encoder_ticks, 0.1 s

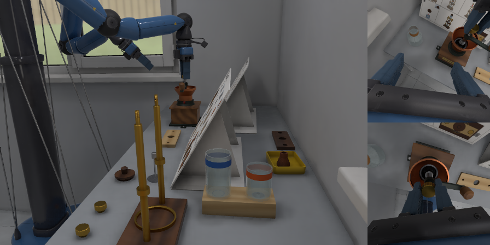R joints -41 43 53 0 -96 -167, 532 171 210, 0 0 -100, 46 -89 1, 27. L joints -26 -33 141 -35 -80 -136, 352 223 258, 63 32 -71, 38 -92 -8, 94. Torso joints 771. Base. Camera 774 -1148 397, -18 94 -28, 98 18 -3
1585,2539,2653,2044,952,147,27,1754,1674,3658,1653,1140,497,94,771,0,0,2048

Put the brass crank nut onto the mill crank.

1585,2539,2638,2044,967,148,0,1755,1674,3658,1654,1140,497,94,771,0,0,2048
